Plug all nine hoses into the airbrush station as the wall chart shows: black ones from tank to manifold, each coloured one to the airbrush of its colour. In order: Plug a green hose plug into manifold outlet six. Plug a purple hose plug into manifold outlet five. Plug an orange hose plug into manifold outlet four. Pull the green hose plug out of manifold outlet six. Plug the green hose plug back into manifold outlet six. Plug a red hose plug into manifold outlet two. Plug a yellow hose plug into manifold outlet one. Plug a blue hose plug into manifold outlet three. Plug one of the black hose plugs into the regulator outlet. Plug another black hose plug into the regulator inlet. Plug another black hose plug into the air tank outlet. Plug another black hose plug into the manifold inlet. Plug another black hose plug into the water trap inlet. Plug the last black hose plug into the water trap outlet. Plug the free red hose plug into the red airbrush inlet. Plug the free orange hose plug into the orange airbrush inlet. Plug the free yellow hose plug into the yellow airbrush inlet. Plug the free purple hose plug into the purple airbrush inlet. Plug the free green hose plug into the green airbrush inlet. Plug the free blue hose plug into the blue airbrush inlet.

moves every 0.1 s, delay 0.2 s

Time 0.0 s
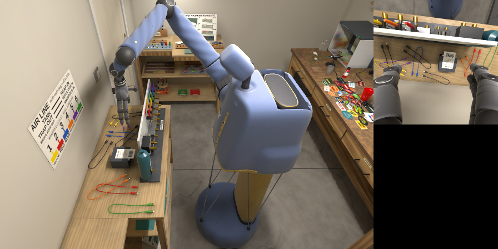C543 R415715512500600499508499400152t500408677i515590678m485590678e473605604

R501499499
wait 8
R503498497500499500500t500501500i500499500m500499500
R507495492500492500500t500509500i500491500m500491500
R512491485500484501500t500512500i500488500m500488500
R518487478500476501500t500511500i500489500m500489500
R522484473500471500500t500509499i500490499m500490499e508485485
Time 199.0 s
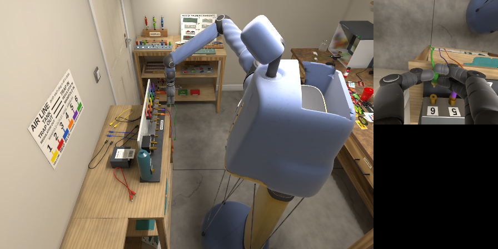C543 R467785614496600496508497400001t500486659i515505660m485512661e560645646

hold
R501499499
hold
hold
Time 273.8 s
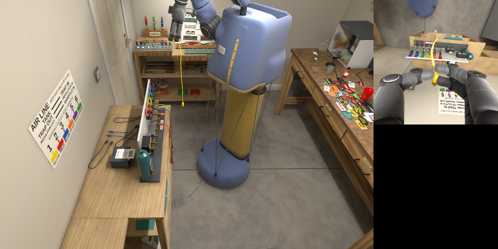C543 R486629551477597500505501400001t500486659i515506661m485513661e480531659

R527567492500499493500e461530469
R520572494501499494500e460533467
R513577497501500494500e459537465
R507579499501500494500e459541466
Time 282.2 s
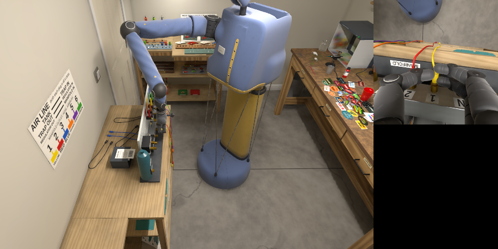C543 R458786545496599510507510401000t500486659i515505660m485513661e415642614

hold
hold
hold
hold
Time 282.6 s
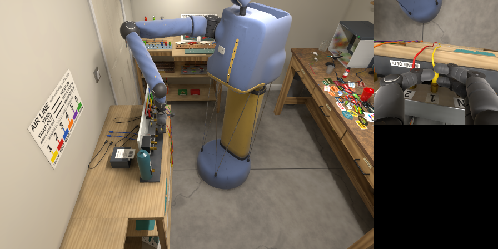C543 R458786545496599510507510401000t500486659i515505660m485513661e415642614

hold
hold
hold
hold
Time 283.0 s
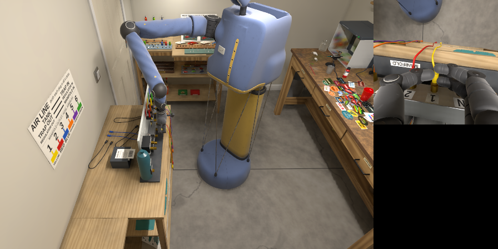C543 R458786545496599510507510401000t500486659i515505660m485513661e415642614

hold
hold
hold
hold
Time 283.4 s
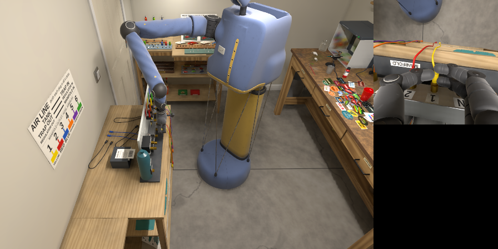C543 R458786545496599510507510401000t500486659i515505660m485513661e415642614

hold
hold
hold
hold
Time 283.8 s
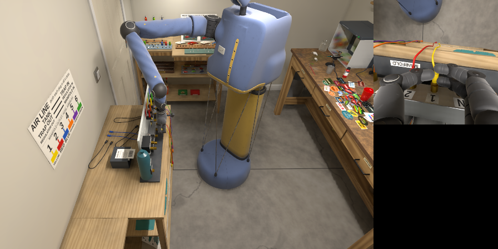C543 R458786545496599510507510401000t500486659i515505660m485513661e415642614

hold
hold
hold
hold
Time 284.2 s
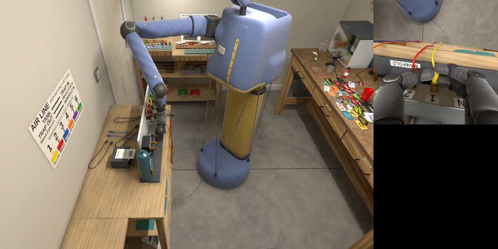C543 R458786545496599510507510401000t500486659i515505660m485513661e415642614

hold
hold
hold
hold
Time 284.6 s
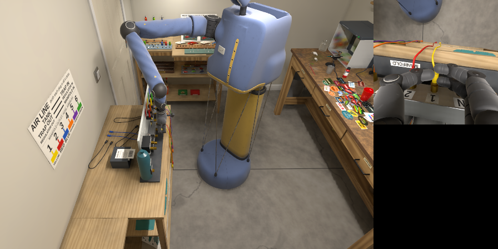C543 R458786545496599510507510401000t500486659i515505660m485513661e415642614

hold
hold
hold
R500499500i500486491
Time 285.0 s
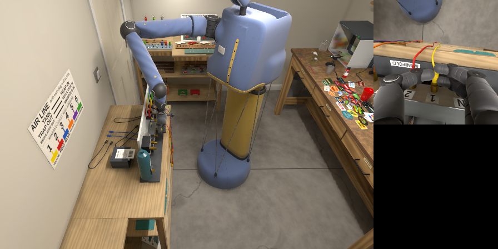C543 R458786545496599510507510401000t500486659i515505660m485513661e415642614

R501499500t500512491i500494494m500490493
R502498500t500499497i500508498m500501497
Rt500491500i500516500m500508499
Rt500489501i500515500m500509499
